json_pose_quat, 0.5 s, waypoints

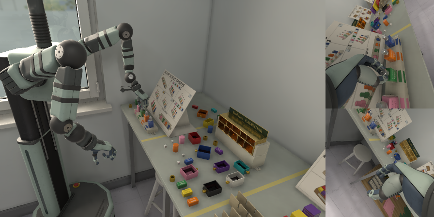R 383 -238 100, 0 -1 -100, 74 68 -1, 48, tips 13 9 105, 20 69 105, 6 70 105, -8 33 55. L 426 291 83, 0 0 -100, -93 37 0, 12, tips 12 -27 104, 20 -53 106, 5 -50 104, -8 -36 47. Base. Camera 710 -904 708, -11 88 -46, 99 14 2
{"right": {"position": [0.383, -0.238, 0.100], "rotation": [0.000, -0.403, -0.915, 0.004], "gripper": 0.048, "thumb": [0.013, 0.009, 0.105], "index": [0.020, 0.069, 0.105], "middle": [0.006, 0.070, 0.105], "ring": [-0.008, 0.033, 0.055]}, "left": {"position": [0.426, 0.291, 0.083], "rotation": [0.001, 0.563, -0.827, 0.001], "gripper": 0.012, "thumb": [0.012, -0.027, 0.104], "index": [0.020, -0.053, 0.106], "middle": [0.005, -0.050, 0.104], "ring": [-0.008, -0.036, 0.047]}, "base": [0.000, 0.000, 0.000]}

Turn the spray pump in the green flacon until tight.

{"right": {"position": [0.384, -0.239, 0.100], "rotation": [0.001, -0.403, -0.915, 0.003], "index": [0.020, 0.068, 0.105], "ring": [-0.008, 0.034, 0.055]}, "left": {"position": [0.428, 0.291, 0.081], "rotation": [0.002, 0.116, -0.993, 0.003], "gripper": 0.000, "thumb": [0.013, -0.037, 0.101], "index": [0.018, -0.044, 0.103], "middle": [0.005, -0.048, 0.104]}, "base": [0.000, 0.000, 0.001]}
